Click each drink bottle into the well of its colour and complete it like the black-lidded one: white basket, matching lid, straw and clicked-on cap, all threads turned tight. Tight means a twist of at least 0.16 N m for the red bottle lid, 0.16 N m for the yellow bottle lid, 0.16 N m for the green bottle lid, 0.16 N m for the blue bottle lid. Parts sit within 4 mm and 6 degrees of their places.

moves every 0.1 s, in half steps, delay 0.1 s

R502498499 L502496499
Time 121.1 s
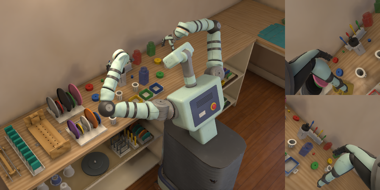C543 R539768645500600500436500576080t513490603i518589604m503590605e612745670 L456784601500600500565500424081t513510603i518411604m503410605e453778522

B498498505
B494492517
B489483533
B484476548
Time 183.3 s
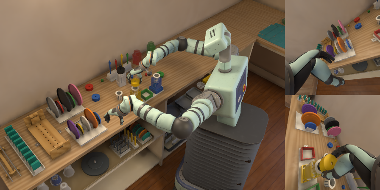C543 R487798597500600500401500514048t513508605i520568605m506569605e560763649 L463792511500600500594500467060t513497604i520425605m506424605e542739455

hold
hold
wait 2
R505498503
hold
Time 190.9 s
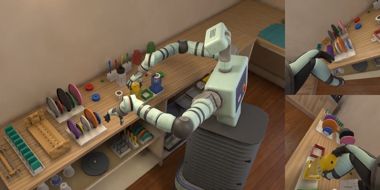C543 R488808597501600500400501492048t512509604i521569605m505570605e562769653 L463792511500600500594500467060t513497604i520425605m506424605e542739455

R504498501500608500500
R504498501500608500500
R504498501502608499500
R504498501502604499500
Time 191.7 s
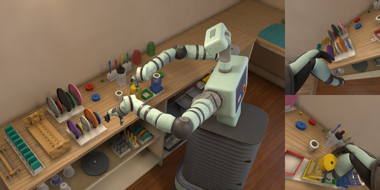C543 R487808597500600500467500594048t512508604i521569605m505569605e555759621 L463792511500600500594500467060t513497604i520425605m506424605e541739456

hold
hold
R504496501500502500500t502515499i499492499m500493499
R504496501500504500500t501505500i499497500m500497500
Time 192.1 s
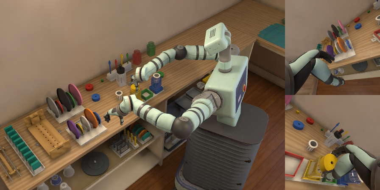C543 R487808597500600500468500595048t513508604i521569605m506569605e555759621 L463792511500600500594500466060t513497604i520425605m506424605e541739455

R504498501500506500500t500499500i500501500m500501500
R506498498500500500500t500499500m500501500
R506498498500474500500t500499500i500502500m500502500
R504498501500444500500t500498500i500502500m500502500
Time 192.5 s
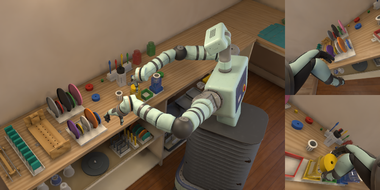C543 R488808597500600501462499593052t512506604i521571605m505572605e555759623 L463792511500600500594500466060t513497604i520425605m506424605e541739456

R503496503498418499500t500495500i500505500m500505500
R502496501498402499500t500494500i500507500m500507500
R504496501500396500500t500496500i499505500m500505500
R504496501501394502500m500502500
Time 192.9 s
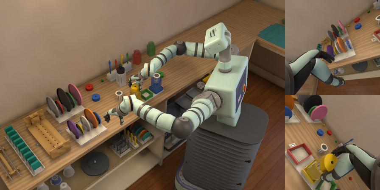C543 R488808597501600500412500547064t512501604i521578605m506578605e558764643 L463792511500600500594500466060t513497604i520425605m506424605e542739455

R502496501498394501500
R501496502498394501500
R501496502498394501500
R503498503498394501500
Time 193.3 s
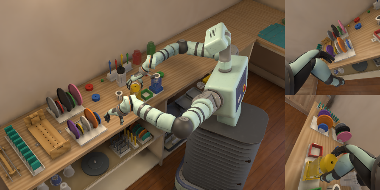C543 R488808597500600501405501468065t512501604i520578605m506578605e563772655 L463792511500600500594500466060t513497604i520425605m506424605e542739455

R501498504498394501500
R501496502500396500500t500503500i500498500m500497500
R502496499500412500500t500506500i500496500m500495500
R504496499498436501500i500496500m500495500
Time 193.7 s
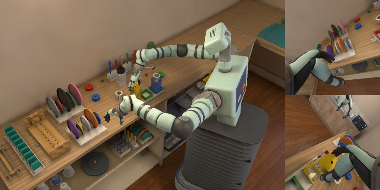C543 R488808597501600500452501412060t512503604i520576605m506576605e561776649 L463792511500600500594500467060t513497604i520425605m506424605e542739455

R504498499499464502500t500505500i500496500m500495500
R504498501501488502500t500505500i500496500m500495500
Rt501500500i500496500m500495500
R502496501500504500500t500499500i500495500m500495500
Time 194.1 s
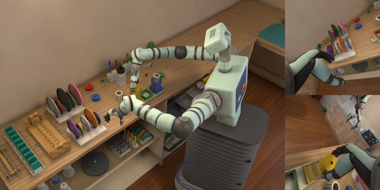C543 R488808597500600500467500406052t513507604i520571605m505571605e560775646 L463792511500600500594500467060t513497604i520425605m506424605e542739455

R502496501500526500500t500499500i500495500m500500499
R502498501502552499500t500502500i500501500m500499500
R505498503502576499500t501511500i500498500m500497500
R505498503500596500500t501517499i499494500m500492499
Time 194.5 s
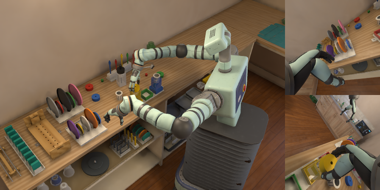C543 R488808597501600501435501424051t512507604i520570605m506570605e563775653 L463792511500600500594500467060t513497604i520425605m506424605e542739455

R504496501498604501500t502520498i499490499m499489498
R504498499498606501500t501518498i499489499
R504498499498606501500t501518497i499488498m499487497
R504498499500606500500i499489499
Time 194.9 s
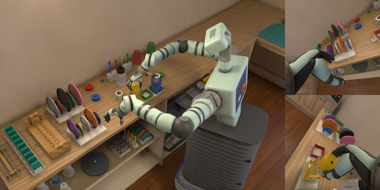C543 R488808597500600500400500492048t512509605i520569605m505570605e562768654 L463792511500600500594500467060t513497604i520425605m506424605e542739455

R502498501500608500500
R504496501500608500500t502519498m500488498
R504496501502608499500
R504498501502604499500
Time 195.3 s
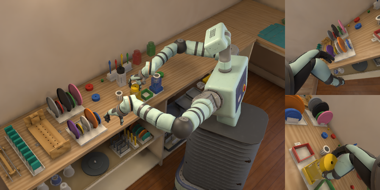C543 R487808597500600499426500567048t512508604i520569605m505569605e557760637 L463792511500600500594500467060t513497604i520425605m506424605e542739455

R506498500502586499500
R506496500500566500500t501515498i499493499m500492498
R506496498500538500500t500505500i500498500m500497500
R506496500500516500500t500499500i500501500m500501500
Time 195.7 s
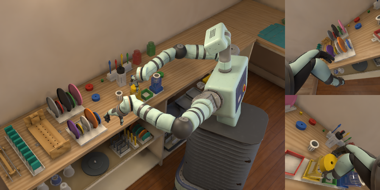C543 R487808597500600500467500595049t512508604i520569605m505569605e555758621 L463792511500600500594500467060t513497604i520425605m506424605e541739456

R506496500500506500500t500498500i500501500m500501500
R504498499500500500500t500498500i500502500m500502500
R504498499500474500500t500498500i500502500m500502500
R504496501500444500500t500495500i500506500m500505500
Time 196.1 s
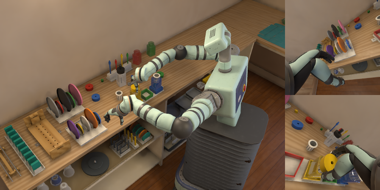C543 R487808597500600500462500593054t512505604i521572605m505572606e555758623 L463792511500600500594500466060t513497604i520425605m506424605e542739455

R505496503500418500500i499507500m500507500
R505498503500402500500t501496500m500505500
R504496501499396498500i500502500
R502496501500394500500t501499500
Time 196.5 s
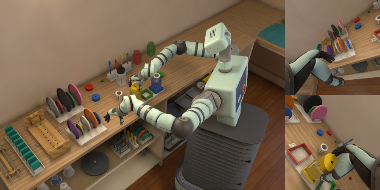C543 R488808597501600500412500547065t512501604i520578605m505578606e558763643 L463792512500600500594500466060t513497604i520425605m506424605e541739455

R502498501498392501500
R502496501498392501500
R501496502498394501500
R501498502500394500500
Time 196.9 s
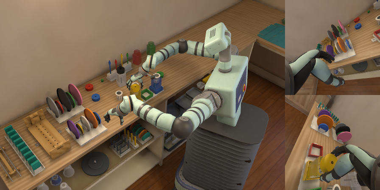C543 R488808597500600501405501468065t513500604i521578605m505578606e563771655 L463792511500600500594500466060t513497604i520425605m506424605e542739455

R501498502498394501500
R502498501498398499500t500503500i499498500m500498500
R502496501498414501500t500505500i499496500m500495500
R504496499499436502500t500505500i500496500
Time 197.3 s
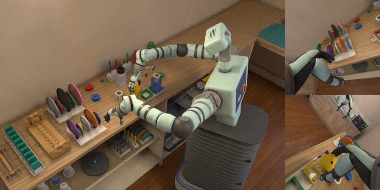C543 R488808597500600500452500412061t513503604i520576605m505576606e562775650 L463792511500600500594500467060t513497604i520425605m506424605e542739455

R504498501501464502500t500505500i500496500m500495500
Rt500505500i500496500m500495500
R504496501t500505500i500496500m500495500
R504496501500504500500t499500500i500496500m500495500
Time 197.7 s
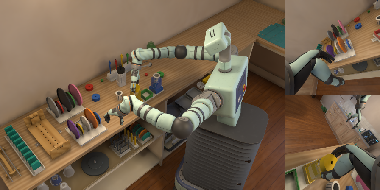C543 R488808597500600500467500406052t513507604i520571605m505571606e560775646 L463792511500600500594500467060t513497604i520425605m506424605e542739455

R502496501500526500500t500499500i500496500m500500499
R502496501500550500500t500503500i500499500m500498499
R503496503500576500500t501512500i500497500m500495499
R505498503500596500500t502520498i499493499m500492498
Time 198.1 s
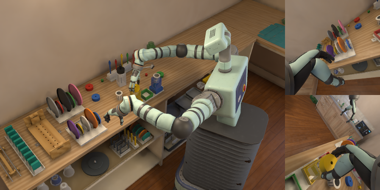C543 R488808597500600500436501424050t513507605i520570606m505570605e563775653 L463792511500600500594500467060t513497604i520425605m506424605e542739455

R504498501500604500500t502521497i499491499m500490498
R504498499498606501500i499490499m500489498
R504498499498608501500i499489499m500488498
R502498499500608500500
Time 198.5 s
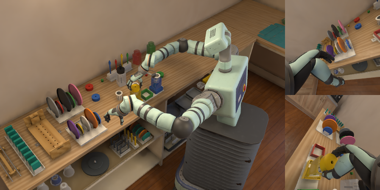C543 R488808597500600500400500493048t513509604i521570605m506570605e562767654 L463792511500600500594500467060t513497604i520425605m506424605e542739455

R502498499500606500500
R504498499500606500500
R504498501499608498500
R504498501501604498500
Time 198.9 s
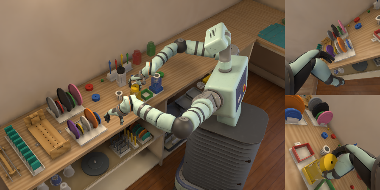C543 R488808598500600499426501567048t513509604i521569605m506569605e557760637 L463792511500600500594500467060t513497604i520425605m506424605e541739456

R504498499502588499500
R504496499500566500500
R506496500500536500500
hold
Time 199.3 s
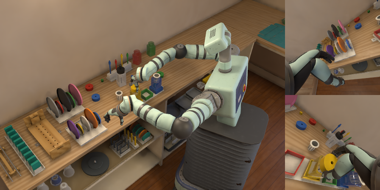C543 R488808597500600500467500594048t512508604i521569605m506569605e555758621 L463792511500600500594500467060t513497604i520425605m506424605e541739456

hold
hold
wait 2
R504498501500502500500t501510500i499495500m500495500
R504498501500506500500t500499500i500499500m500499500
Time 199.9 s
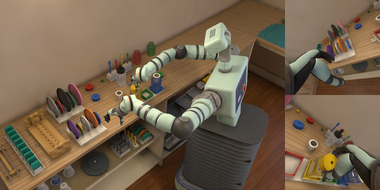C543 R488808597500600500467500595048t513508604i521569605m506569605e555758621 L463792511500600500594500467060t513497604i520425605m506424605e542739455

R504496501500506500500i500501500m500501500
R504498499500500500500t500499500i500502500m500502500
R504498499500474500500t500498500i500502500m500502500
R504496501500444500500t500497500i500503500m500502500
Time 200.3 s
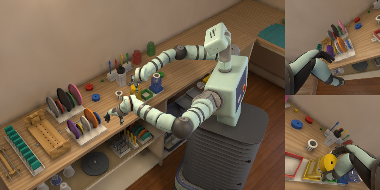C543 R487809597500600500467500594053t513506604i521572605m506572605e555758622 L463792511500600500594500467060t513497604i520425605m506424605e541739455

R505496503498418501500t500494500i500507500m500507500
R505498503498402501500i499506500
R502496501500394500500t500497500i499504500m500504500e521528596
R502496501500394500500i499500500
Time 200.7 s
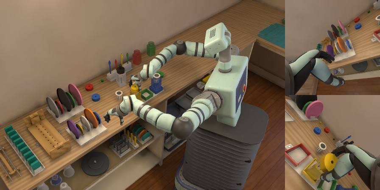C543 R488809597500600500417500555064t513501604i520578605m506578605e558762643 L463792511500600500594500466060t513497604i520425605m506424605e542739455

R502496501498394501500m500499500
R502496501498394501500
R502496501498392501500
R501496504498394501500
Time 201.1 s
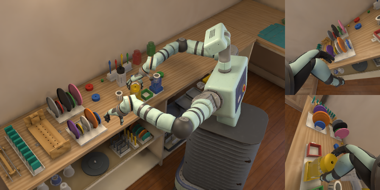C543 R488809597500600501402501478064t513501604i520578605m506578605e563770656 L463792511500600500594500466060t513497604i520425605m506424605e542739455

R501496504498394501500
R501498502500398500500t500503500i500498500m500497500
R502498499500412500500t500505500i500495500m500495500
R504498499498434501500t500505500m500495500
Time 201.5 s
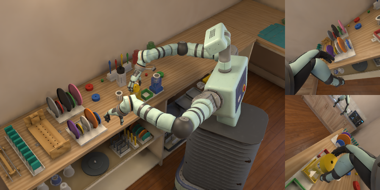C543 R488809598501600500446501416062t513502604i520577605m506576605e561775650 L463792511500600500594500467060t513497604i520425605m506424605e542739455

R504496499499464502500t500505500i500495500m500495500
Rt500505500i500495500m500495500
Rt499500500i500495500m500495500
R503498503502504499500t500499500i500495500m500495500
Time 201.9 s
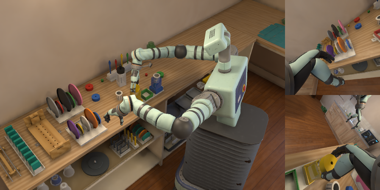C543 R488808597500600499467499406051t513506604i520570605m506570605e560775647 L463792511500600500594500467060t513497604i520425605m506424605e542739456

R502498501502526499500t500504500i500499500m500498500
R503498503500552500500t501512500i500495500m500495499
R503496503500578500500t501520498i499492499m499492498
R505496503500596500500t502520498i499491499m499491498
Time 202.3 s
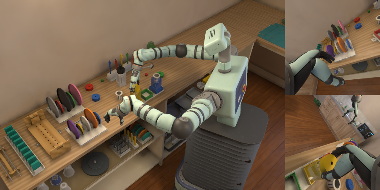C543 R488809597500600500442501418049t512507605i520569605m506570605e563774654 L463792511500600500594500467060t513497604i520425605m506424605e542739455

R504498501500604500500t501520498i499489499m499489498
R504498499498606501500
R504498501500606500500
R504498501500606500500
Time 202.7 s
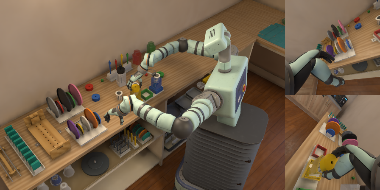C543 R488809597501600500401501483048t512509605i520569605m505570605e562765654 L463792511500600500594500467060t513497604i520425605m506424605e542739455

R504498501500608500500
R504498501502608499500
R504498501502606499500
R504498501502604499500
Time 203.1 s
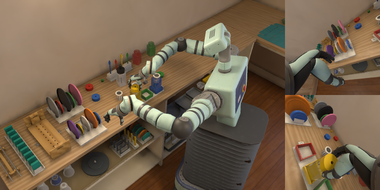C543 R488809597500600499420501560048t512509605i520569605m505569605e557758637 L463792511500600500594500467060t513497604i520425605m506424605e542739456

R504498501502588499500
R504498501502564499500t501515498i499492499m500492498
R506498500502538499500t501505500i500497500m500497500
R506498500502516499500t500499500i500501500m500501500
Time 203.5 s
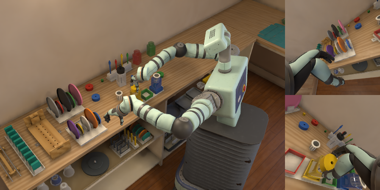C543 R487809597500600500466500594048t512508605i520569605m505569605e555757621 L463792511500600500594500467060t513497604i520425605m506424605e541739456

R504498501500506500500t500499500i500501500m500501500
R504498501500500500500t500499500i500502500m500502500
R504496499500474500500t500498500i500503500m500502500
R504496501500442500500t500495500i500506500m500507500
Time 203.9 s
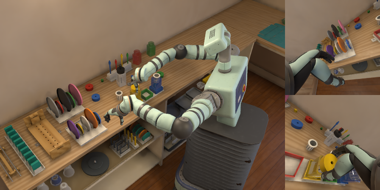C543 R488809597500600500467500594053t512506605i521572605m505572605e555757622 L463792511500600500594500466060t513497604i520425605m506424605e542739456

R505496503500416500500i500507500m500507500
R505498503500402500500i500504500
R502496501498396501500m500502500
R502496501498394501500t501499500m500499500
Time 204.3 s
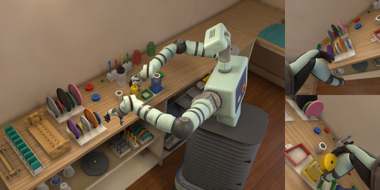C543 R488809597501600500417500555064t512502605i521578606m505578605e558760643 L463792511500600500594500466060t513497604i520425605m506424605e542739455

R502496501498392501500m500499500
R502496501500392500500
R502496501498394501500
R501498502498394501500
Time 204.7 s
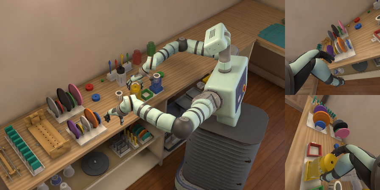C543 R488809597501600501403501477064t513501605i521578605m505578606e563769656 L463792511500600500594500466060t513497604i520425605m506424605e542739455

R501498502498394501500
R501498502498398501500t500502500i499498500m500498500
R502498501498414501500t500504500i499496500m500495500
R504496499498436501500i500496500
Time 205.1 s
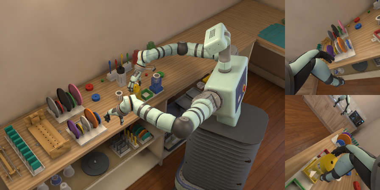C543 R488809598501600500446500416062t513502605i520577605m505577606e561775651 L463792511500600500594500467060t513497604i520425605m506424605e542739455

R504496499501464502500t500504500i500496500m500495500
Rt500504500i500496500m500495500
Rt500504500i500496500m500495500
R503498503500504500500t500499500i500495500m500495500
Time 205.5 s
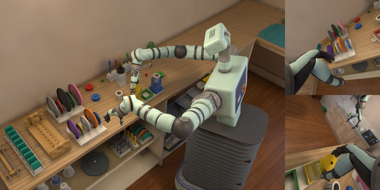C543 R488809597500600500467500406053t513506605i520572605m505571606e560775647 L463792511500600500594500467060t513497604i520425605m506424605e542739455

R502498501500526500500i500495500m500500499
R502496501500552500500t500503500i500499500m500498499
R505496503500578500500t500512500i499496500m500495499
R505496503500596500500t501519498i499493499m500491498
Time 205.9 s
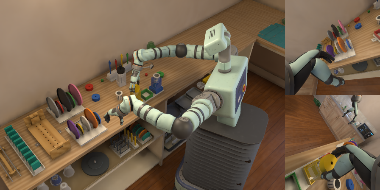C543 R487809597501600500442501418051t513506605i520570606m505570605e563774654 L463792511500600500594500467060t513497604i520425605m506424605e542739455

R504496501500604500500t501519498i499490499m500490498
R504498499500606500500i499489499m500489498
R504498499500606500500t502518498m500488498
R504496501500606500500i499489499
